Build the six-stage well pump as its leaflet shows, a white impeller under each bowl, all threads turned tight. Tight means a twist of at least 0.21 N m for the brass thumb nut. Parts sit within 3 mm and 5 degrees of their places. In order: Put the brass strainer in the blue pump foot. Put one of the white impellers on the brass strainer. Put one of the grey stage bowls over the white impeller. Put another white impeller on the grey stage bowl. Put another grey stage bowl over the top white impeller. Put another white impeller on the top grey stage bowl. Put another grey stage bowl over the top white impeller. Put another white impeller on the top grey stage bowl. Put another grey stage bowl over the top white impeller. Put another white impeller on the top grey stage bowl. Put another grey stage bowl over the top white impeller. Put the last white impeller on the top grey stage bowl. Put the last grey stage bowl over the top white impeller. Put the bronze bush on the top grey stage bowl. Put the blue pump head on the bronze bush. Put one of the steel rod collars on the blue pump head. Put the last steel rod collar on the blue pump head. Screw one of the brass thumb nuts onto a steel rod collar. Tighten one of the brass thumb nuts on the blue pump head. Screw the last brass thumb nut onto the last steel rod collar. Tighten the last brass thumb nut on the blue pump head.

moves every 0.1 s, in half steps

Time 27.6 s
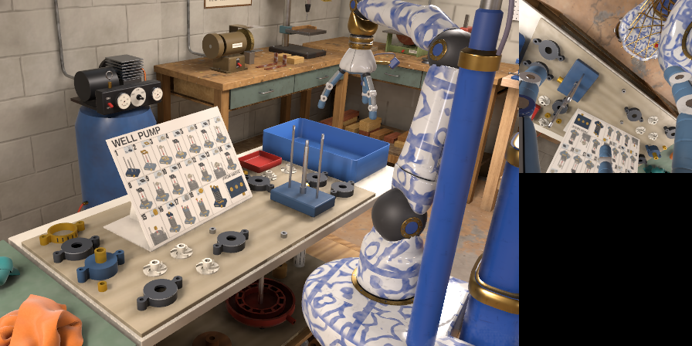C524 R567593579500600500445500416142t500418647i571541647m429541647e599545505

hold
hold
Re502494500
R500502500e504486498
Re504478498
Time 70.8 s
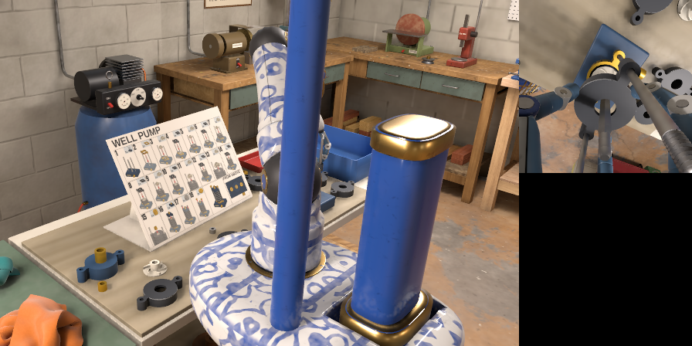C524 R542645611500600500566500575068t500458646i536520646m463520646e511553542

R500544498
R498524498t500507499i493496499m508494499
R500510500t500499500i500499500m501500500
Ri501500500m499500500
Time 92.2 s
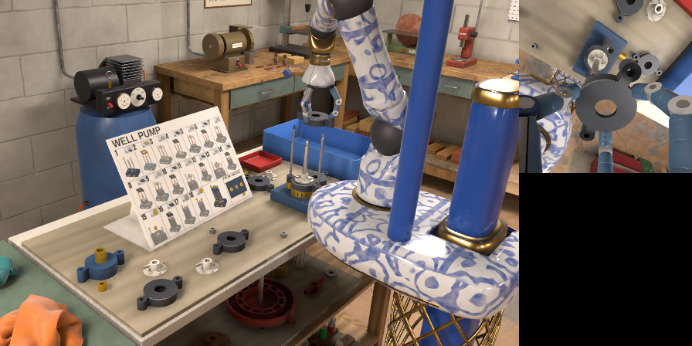C524 R547611614500600501564499577068t500458646i536521646m463521646e551524537

R479496488498508502500
R490498495
hold
R500500500
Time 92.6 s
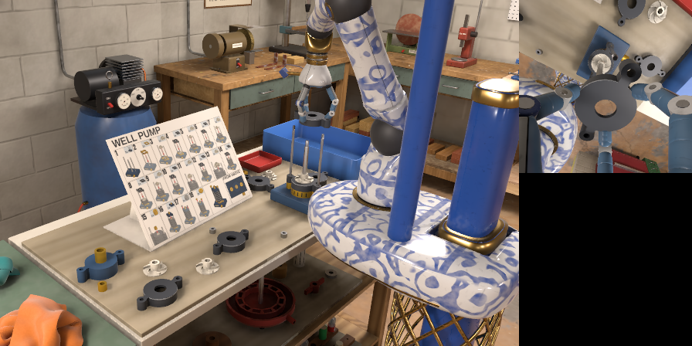C524 R545611613500600500566500575068t500458646i536521646m463521646e550525535

hold
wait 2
R498502498
R496506496
R495506494
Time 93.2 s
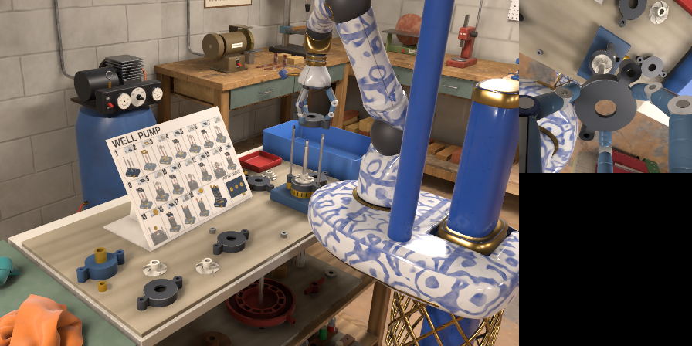C524 R544611613500600500566500575068t500458646i536521646m463521646e550525535

R495506494
R494506496i486491497
R494508496
R496508496
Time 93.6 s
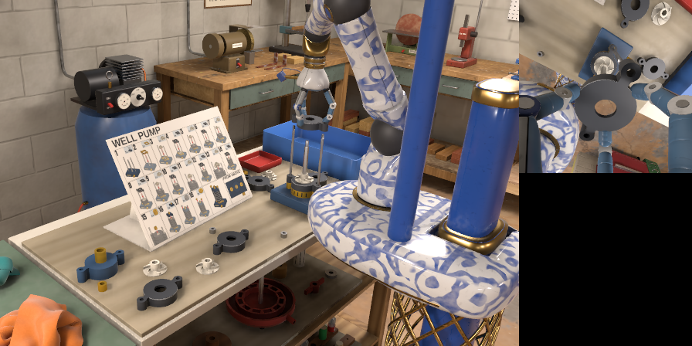C524 R543613612500600500566500575068t500458646i536521646m463521646e549526535

R497506494
R497506494
R496508496
R498510498
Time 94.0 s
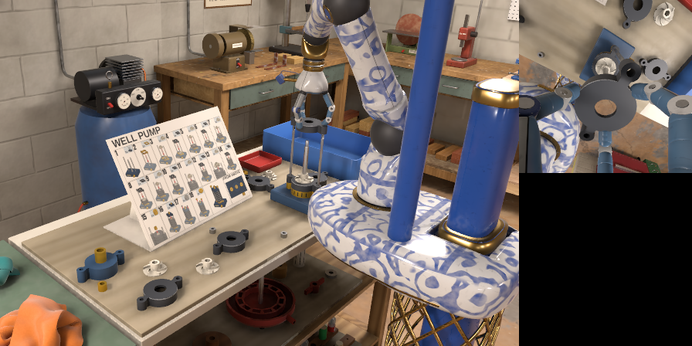C524 R542615611500600500566500575068t500458646i536521646m463521646e549526534

R498510500
R500508500
R500508500
hold
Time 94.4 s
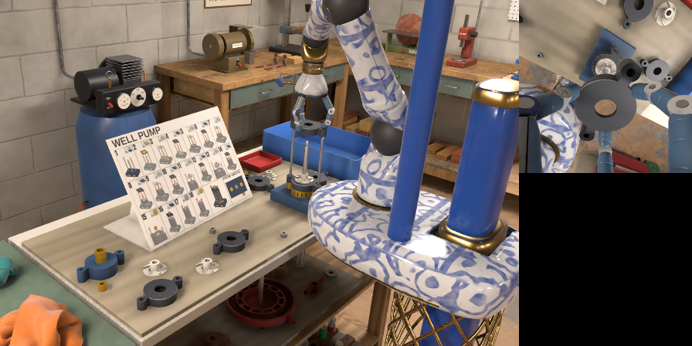C524 R542617611500600500566500575068t500458646i536521646m463521646e548526534

R500502500
hold
hold
R500518500
R500538500
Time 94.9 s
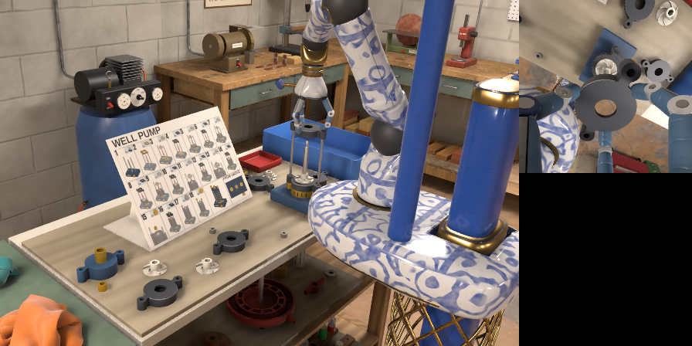C524 R542620610500600500566500575068t500458646i536521646m463521646e548526535

R500562500
R500578500
R500590500
R500590500
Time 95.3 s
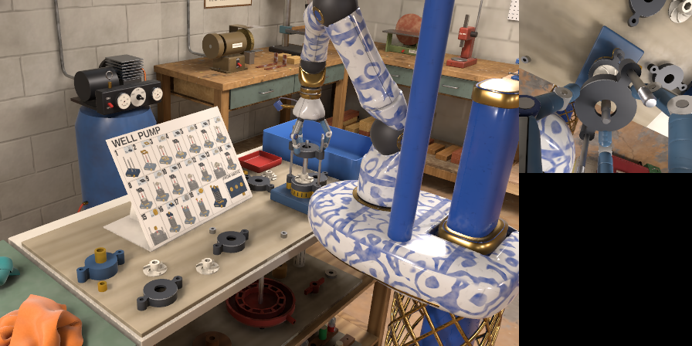C524 R542637610500600499566500575068t500458646i536521646m463521646e544527542

R500584500
R500574500
R500554500e472520528
R500532500t500510498i489494498m512491497e481514514
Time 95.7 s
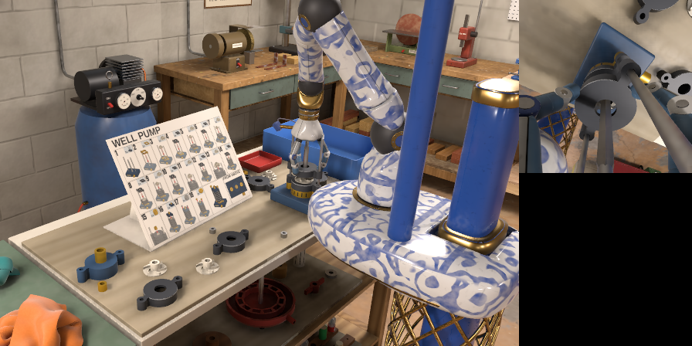C524 R542650611500600500566500575068t500458646i536521646m463521646e537532551

R500516500t500503499i496498499m504497499e491506507
R500506500t500499500i501500500m499500500e500500504
R500498500t500499500m499501500
R500492500t500498500i502501500m499501500
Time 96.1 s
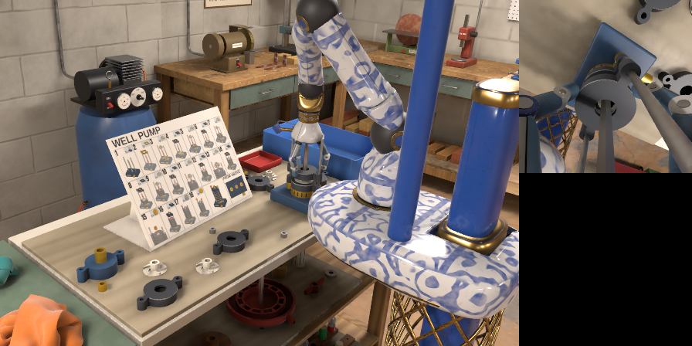C524 R542651611500600500566500575072t500456646i537521646m461522646e536533552

Rt500498500i502501500m498501500
Rt500494500i505503500m495503500
Rt500494500i506503500
hold
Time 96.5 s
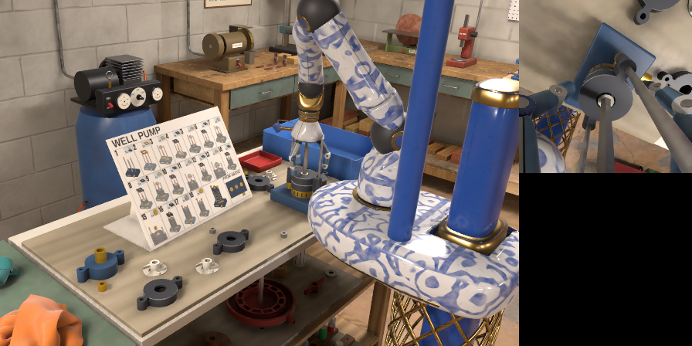C524 R542651611500600500566500575082t500451646i542524646m457524646e537532551

hold
R500480500i501501500
R500456500t500503500i497499500m503499500
R500426498t500509500i492496500m508496500
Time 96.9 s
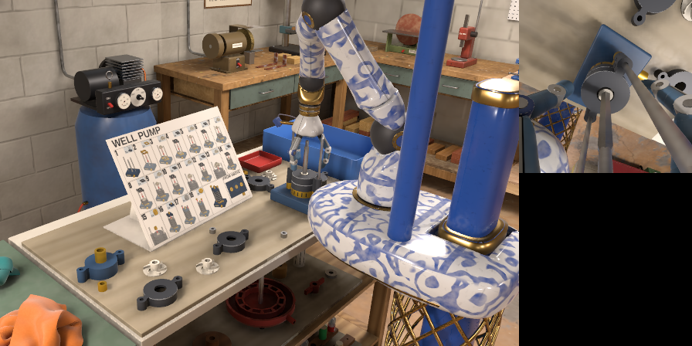C524 R542647611499600500566500575084t500450646i543525646m456525646e539531549

R500402498t500512500i489494500m511494500e543472445
R500382500t500512500i490494500m510494500e543476439
R500376500t500511500i490494500m510494500
R496388504500498498500t500511500i490494500m510494500
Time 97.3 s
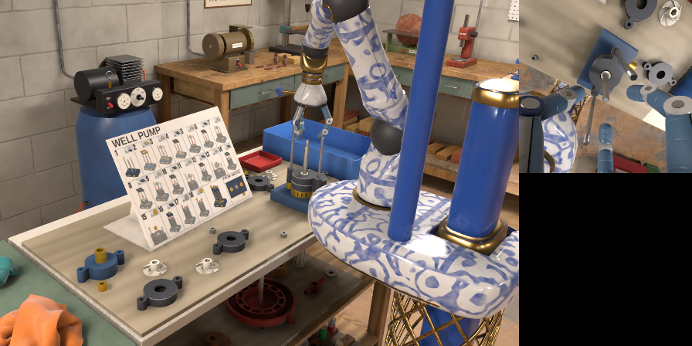C524 R542621610499600501566500575054t500466646i531518646m469518646e549525537

R491412509498496498500t500511500i490494500m510494500
R476452524498490498500t500503499i496498499m504498499
R458490543498484498500t500511496i486492494m514492494
R438522565500474498500t500503500i497498500m503498500e464514571
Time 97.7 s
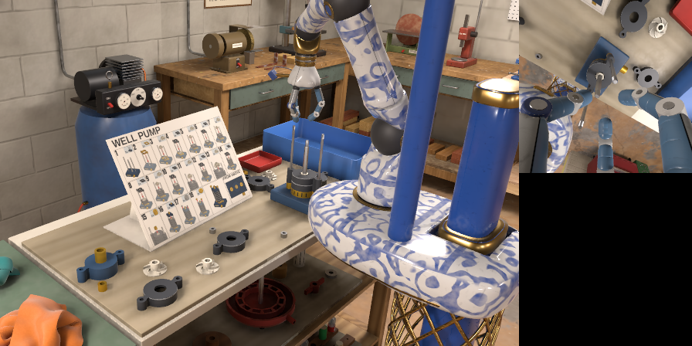C524 R536613617501600500559500581031t500476644i520511644m480511644e549525539

R423538580500468500500t500506499i492496498m508496498e441532581
R414548587500466502500t500512496i485491493m515491493e427548586
R412550589500464502500t500500501i500500501m500500501e429558586
R412550589502464502500t500495502i506504503m494503503e437564585
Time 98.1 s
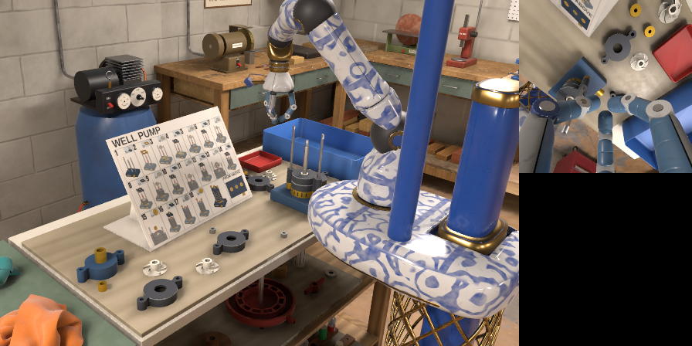C524 R520621632501600499540500592010t500484643i510506641m490506641e535534557

R412550589502464502500t500491504e447570584
R410552591502464504500e455576587
R410552589502464504500i503501501e464582589
R412554589502464504500e474590592
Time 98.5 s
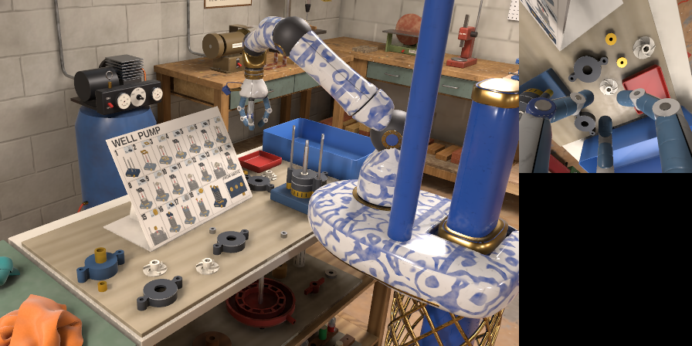C524 R500633652501600499513501599032t500475647i521512646m479512646e525550575

R414556587502464502500
R428562574502470502500
R443566557502476504500
R461566539502484504500
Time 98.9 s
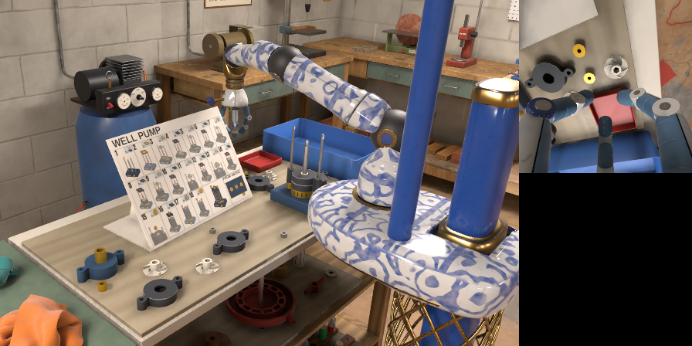C524 R486645666502600499493501600033t500475647i521512646m479512646e523571594

R474564526502488504500
R483564517
R489566509502496502500
R494568505
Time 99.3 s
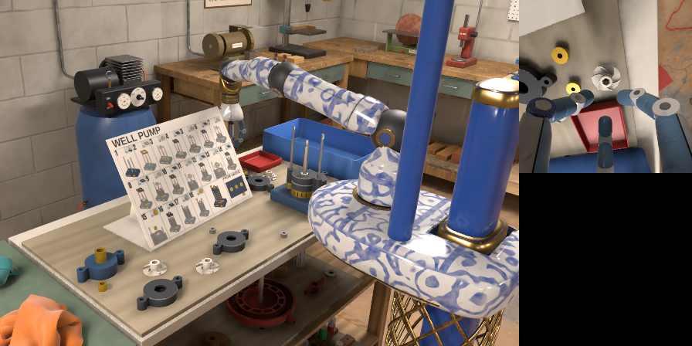C524 R483659669501600500489501599033t500475647i521512646m479512646e524583600

R498566502
R500556500
R500542500
R498524500
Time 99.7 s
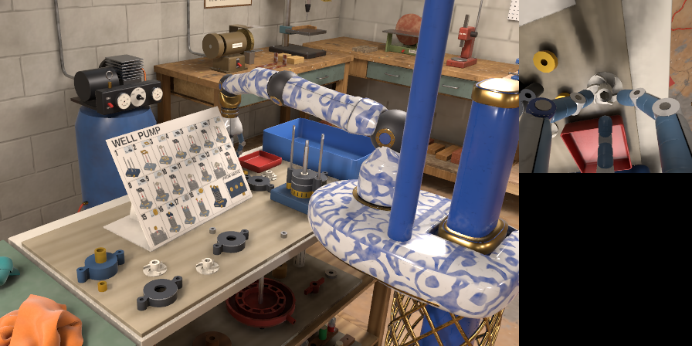C524 R483669669501600500489500599033t500475647i521512646m479512646e524589601

R500510500
hold
hold
R498500498500492500500
